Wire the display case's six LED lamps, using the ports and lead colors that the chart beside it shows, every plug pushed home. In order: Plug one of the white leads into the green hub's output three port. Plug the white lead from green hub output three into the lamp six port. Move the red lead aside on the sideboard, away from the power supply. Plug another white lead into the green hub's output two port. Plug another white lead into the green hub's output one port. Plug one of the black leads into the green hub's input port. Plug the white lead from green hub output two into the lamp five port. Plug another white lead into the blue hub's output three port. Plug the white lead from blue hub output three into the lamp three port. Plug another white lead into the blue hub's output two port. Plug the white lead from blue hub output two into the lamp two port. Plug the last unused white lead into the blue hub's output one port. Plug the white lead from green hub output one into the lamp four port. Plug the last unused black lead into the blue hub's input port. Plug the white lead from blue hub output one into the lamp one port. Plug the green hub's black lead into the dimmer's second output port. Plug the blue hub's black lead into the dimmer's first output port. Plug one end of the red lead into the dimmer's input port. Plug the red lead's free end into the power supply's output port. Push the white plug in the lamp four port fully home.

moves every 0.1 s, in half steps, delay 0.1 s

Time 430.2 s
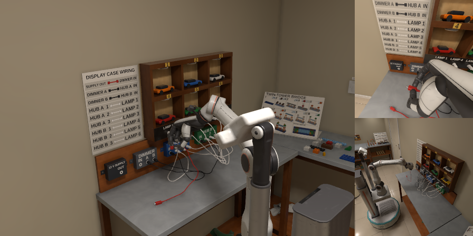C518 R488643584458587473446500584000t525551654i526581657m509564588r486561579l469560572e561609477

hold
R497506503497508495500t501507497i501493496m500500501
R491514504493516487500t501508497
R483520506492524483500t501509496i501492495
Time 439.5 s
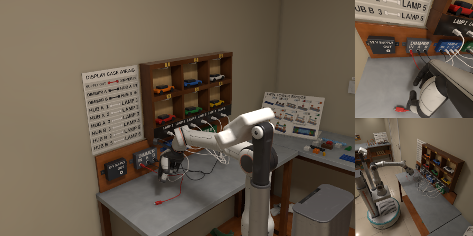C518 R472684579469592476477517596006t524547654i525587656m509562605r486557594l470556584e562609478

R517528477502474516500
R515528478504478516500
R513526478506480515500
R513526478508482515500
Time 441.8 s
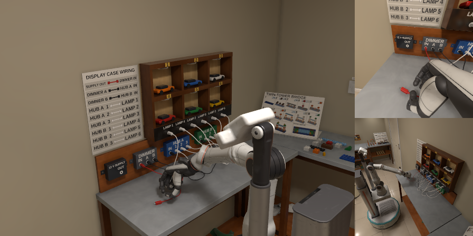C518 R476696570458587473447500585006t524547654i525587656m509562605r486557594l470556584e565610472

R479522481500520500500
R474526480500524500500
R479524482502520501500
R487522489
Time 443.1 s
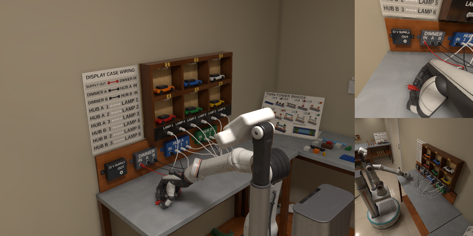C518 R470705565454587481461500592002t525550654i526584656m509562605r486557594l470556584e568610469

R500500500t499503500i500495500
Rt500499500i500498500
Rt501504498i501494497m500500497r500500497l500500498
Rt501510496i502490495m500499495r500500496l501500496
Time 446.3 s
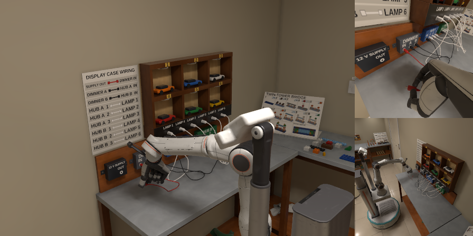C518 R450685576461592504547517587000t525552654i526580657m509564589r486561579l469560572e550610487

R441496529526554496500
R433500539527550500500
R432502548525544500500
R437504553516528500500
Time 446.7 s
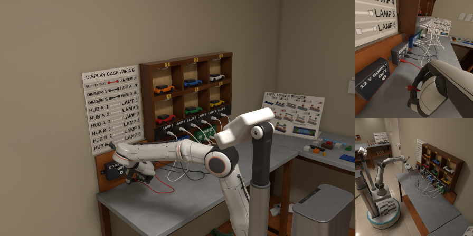C518 R436684586469589535577501564000t524552654i526580657m509564589r486561579l469560572e527618496

R447504552506512500500
R464502544
R479500530500496502500
R491498515
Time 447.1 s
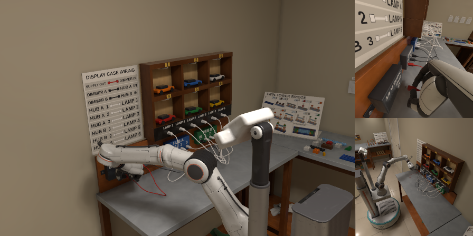C518 R427684596472588539580499560000t524552654i526580657m509564589r486561579l469560572e515625502

hold
Rt501512495i502488494m500500499
Rt501507497i502493496r500501499l500500499
hold
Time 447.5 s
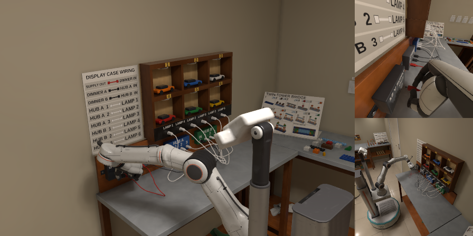C518 R427684596471588538579500561000t524552654i526580657m509564588r486561579l469560572e515625503

hold
Rl501500501
R504498499
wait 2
R500498506500502502500
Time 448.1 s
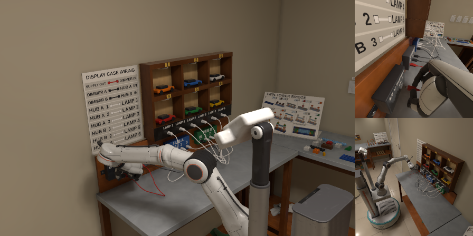C518 R427684596470587538579500561000t525552654i527581657m509564588r486562579l469560572e515625502

R497496511503504503500
R497498511
R498498507
R499498504
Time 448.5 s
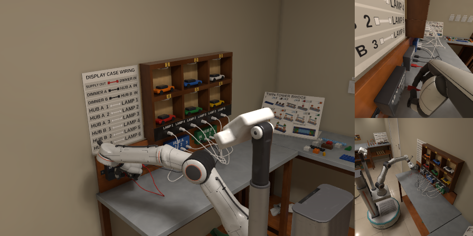C518 R426684598470587540580500560000t525552654i527581657m509564588r486562579l469560572e514627504

R499498504
R498498507
R498498507
hold
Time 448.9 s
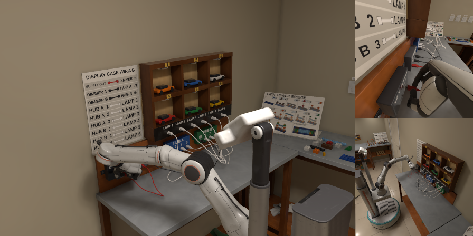C518 R425684599470587540580500560000t524552654i527581657m509564588r486562579l469560572e513627504

R500498502t502509497i501491496m500500501r499500500
Rt502510496i501489495
Rt503512495i502488494
Rt503514494i502486493
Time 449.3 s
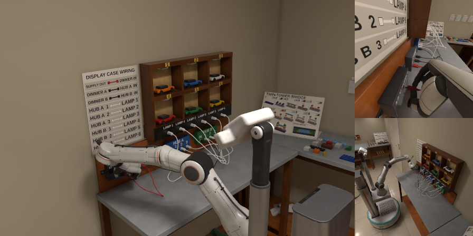C518 R425684599470587540580500560000t524552654i526581657m509564589r485562579l469560572e513628504

Rt503516493i503484491
R499498502
R497500503t504516492
R495500505
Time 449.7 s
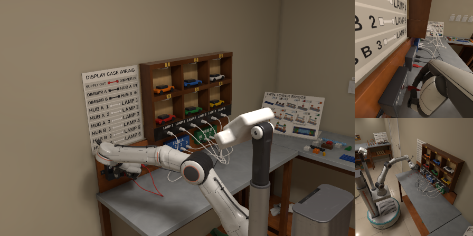C518 R424684599470587540580500560000t524552654i526581657m509564589r485562579l469560572e512628504

R493498506
R495498505
hold
hold
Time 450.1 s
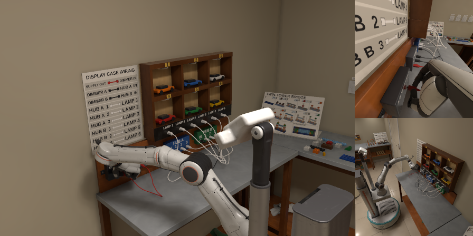C518 R424684600470586540580500560000t524552654i526581657m509564589r485562579l469560572e511629505

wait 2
R498500507
R494500510
R493498512
R494500510500500500500
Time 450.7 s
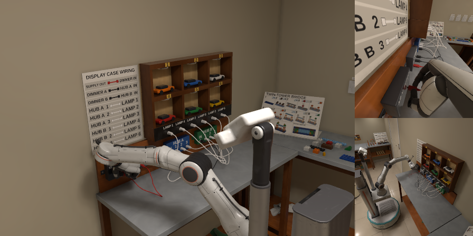C518 R423684600470586540580500560000t524552653i526581657m509564589r485562579l469560572e511629505

R496500507
hold
hold
R501500504t504512495i503487493
R504500501t501504499i501495498
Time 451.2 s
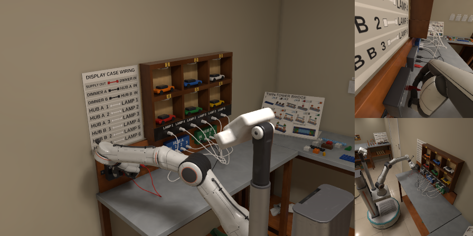C518 R423684601470586541580501559000t523553653i526581657m509564589r485562579l469560572e511629505

Rt500499500i500501500l500500501
R502500501l500500501
Rt499498500i499502500l501500500
Rt500498500i500502500l501500500
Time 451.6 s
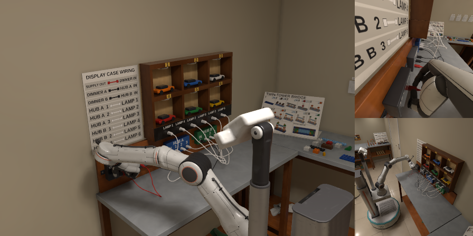C518 R423684601470586540580500560002t523551654i526583657m509564589r485562579l468560573e511629505

Rt500497500i499504500
Rt500497500i500503500
Rm500500501r500500501
Rt501499501m500499507r500500504l500500504
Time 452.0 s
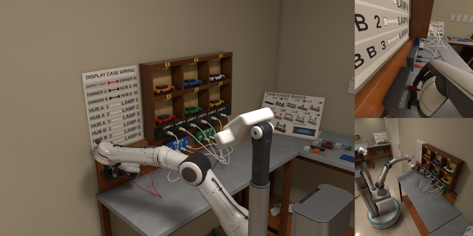C518 R423684601470586540580500560006t523548654i525586657m509564589r485562579l468560572e511629505

R505494497t501498501i499502500m500499508r501497508l501497507
R517482484t501493501i499507500m500500508r501496510l502497509
R531468468t501491500i499509499m499500508r500497507l501498505
R550458451t500493500m499499507r500500503
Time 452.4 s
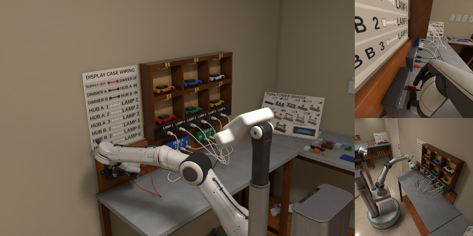C518 R425682598470586540580500560012t524543655i524590657m509563598r486558589l469557581e515626503

R565454439500498498500t500496500m500498506r500500503l500500502
R578452431497498497500i500501500m500500502r500500503
R585454427497498497500m500500502
R587460427497496497500r500499502l501499501
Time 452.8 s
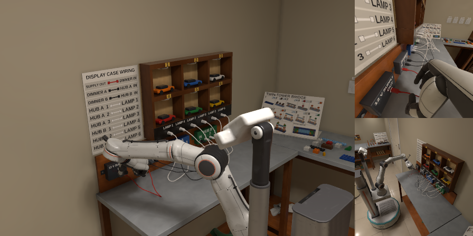C518 R439672585469586540579500561020t524538655i524596656m509562604r486558593l469556583e533615492

R587462427497494497500l501499501
R586466431497494497500l501499501
R581468435500494498500
R571474445500496498500
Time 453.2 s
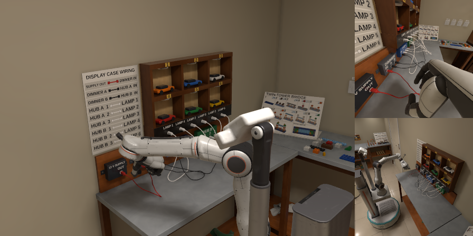C518 R458664570468587538576500565020t524537655i524596656m509562605r486557594l470555584e555610482

R559480455498496499500
R543486467498496500500
R531490476
R516494488
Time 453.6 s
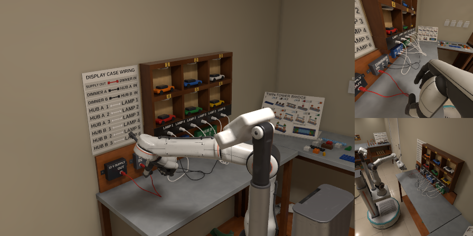C518 R469660560465586537574500568020t524537655i524596656m509562605r486557594l470555584e568610478

hold
hold
hold
R502500500
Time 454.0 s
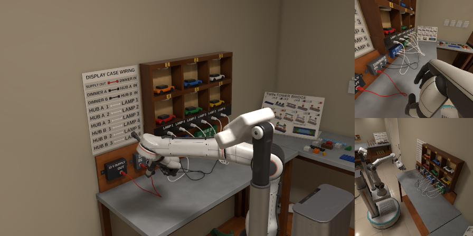C518 R470660560466586537574500567020t524537655i524596656m509562605r486557594l470555584e568610478

R509496512t500506500i500495500
R522488532498500500500t501510500i501490501
R538480554496502499500t500504499i500497499m500500499r500500499l500500499
R553474571496504499500t500498500i500499500m500499500r500501500l500500501
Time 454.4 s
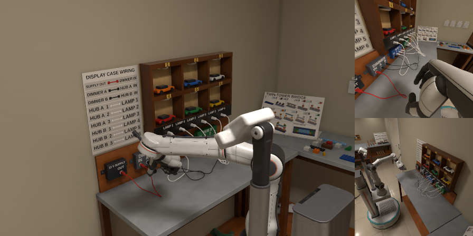C518 R473659564466587536574501567010t524544655i525590657m509562605r486557594l470555584e569610477

R562470585496504501500t500499500i500497500m500500501
R568468592498504500500i500496501m500500501l500500501
R569468594t500504500i500495500
R569468596500502500500t500501500i500498499
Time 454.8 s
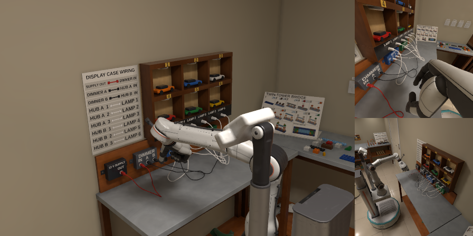C518 R486653583467588534575503566010t524543655i525587657m509561606r486558594l470555585e567610475

R569468594t500507498i501493497m500500497r500500497l501501497
R569468596t500501500i500499500m500501500r500499500l501500500
R566470599t500501499i500498499r500499500
R564472600506500499500t501505498i501495498m500500498r500500498l500500498
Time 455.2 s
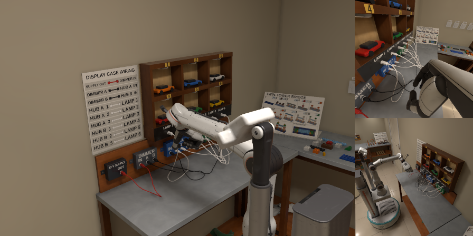C518 R501646604467589532575504566004t524548654i525584656m509562604r486557593l470556584e562609479

R558474603508500498500t500501501i500501501m500500501r499500500l500500501
R553476606508500498500r500500501l500500501
R539482608508498500500i499504502l500500502
R520490606
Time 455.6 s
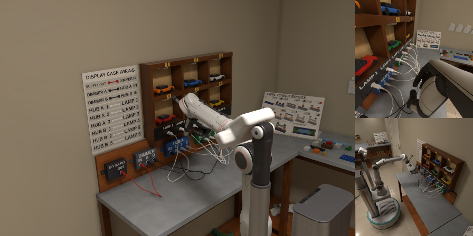C518 R513641627467588534574502567003t525549655i526585657m509562605r486557594l470555585e556610491

R497500596506500500500
R475508574
R465510552
R467510533
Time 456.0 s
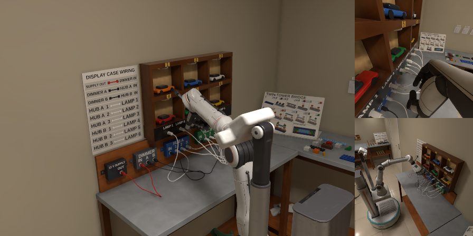C518 R511641646466587535574501568004t524548655i525585657m509562606r486557594l470556585e549614507

R476508518504500501500
hold
hold
hold
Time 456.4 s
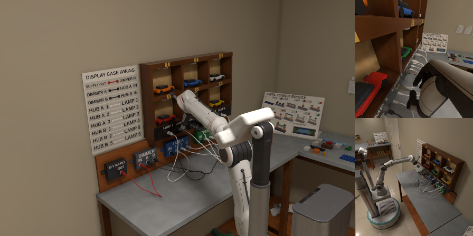C518 R507643650466587536574500568004t524548655i525585657m509562606r486557594l470556585e548615509

hold
hold
hold
R500498498
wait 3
R491508506
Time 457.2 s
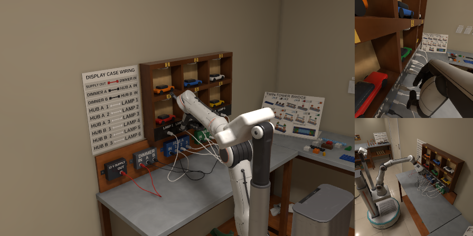C518 R506643650466587537574500568004t524548655i525585657m509562606r486557594l470556585e548615509

R483520516
R485528516
R494524508
R498510500
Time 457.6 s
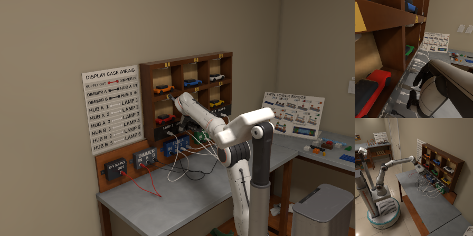C518 R503647653466587537574500568004t524548655i525585657m509562606r486557594l470556585e546616512

hold
hold
hold
Rt500506500i501495500
hold
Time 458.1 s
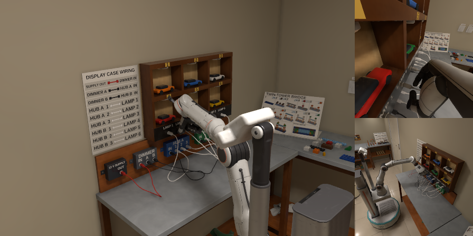C518 R503648653466587537574500568003t524549655i525585657m509562606r486557594l470556585e546616512

Rt500506500i500495500
Rt500504500i500495500
Ri500495500
Rt500503500i500498500
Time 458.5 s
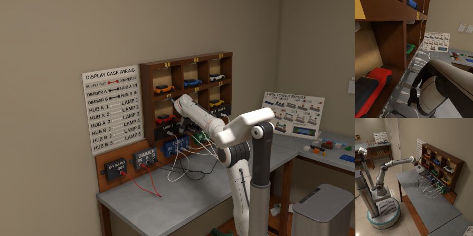C518 R503648653466587537574500568000t524555655i526579658m509562605r486557594l470556585e546616512

Rt501502498i501496498r500500499l500500499
Rt501508495i502491495m500500496r500500496l501501497
Rt502513493i503486492m500499495l501501496
Rt502514493i503486492r500500496l501501496
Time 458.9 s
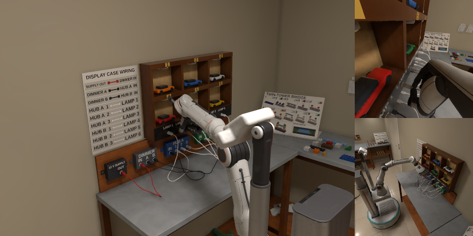C518 R503648653466587537574500568000t525556654i527577657m509562602r486557591l470556582e546616512

Rm500500495r500500496l501501496
Rm500500495r500500496
Rt501512494r500500496l500501497
Rm500500496r499501496l500500497
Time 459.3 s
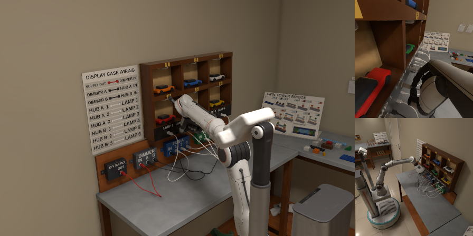C518 R504648653466587537574500568000t526557654i529577657m509561596r486557586l470557578e546616512

Rm500500496r499501496l500501497
R498498500
R497498503m500501496r500501497l500501497
R493498504
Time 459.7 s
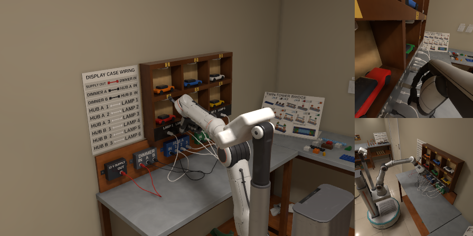C518 R504648653466587537574500567000t526557654i529577657m509561592r486558582l469559575e546616512

R491498506
Ri500487493m500502498r500502498l500501499
R493498504
hold
